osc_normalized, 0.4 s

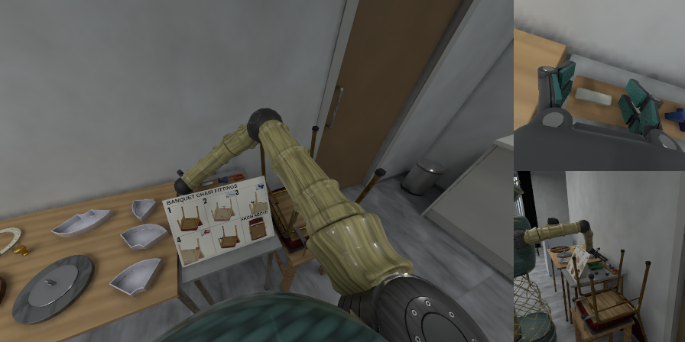R 954 -1 802, 77 -8 -64, -10 -100 1, 84. Camera 126 -38 1514, 68 -34 -65, -44 -90 0

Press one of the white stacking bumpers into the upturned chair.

[-0.001, -0.001, -0.082, 0.000, 0.000, 0.000, -0.50]
